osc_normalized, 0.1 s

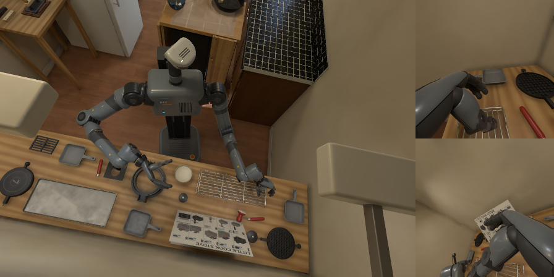R 496 -45 391, 3 100 -7, 97 -5 -22, 96, tips 17 -13 122, 29 106 123, 6 107 125, -18 107 121. L 607 509 149, 51 1 -86, -1 -100 -1, 53, tips 17 -12 124, 27 -82 124, 6 -82 124, -13 -40 67. Base. Camera 694 18 1336, -36 13 -92, 9 99 11

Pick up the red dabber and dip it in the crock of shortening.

[0.000, 0.000, 0.000, 0.000, 0.000, 0.000, -1.00, 0.000, 0.000, 0.000, 0.000, 0.000, 0.000, 0.000, 0.000, 0.000, 0.000, 0.000, 0.000, 0.064, -0.076, -0.042, 0.009, 0.071, -0.072, -0.16, 0.000, 0.000, 0.000, 0.000, 0.000, 0.000, 0.000, 0.000, 0.000, 0.000, 0.000, 0.000, 0.000, 0.000, 0.000]
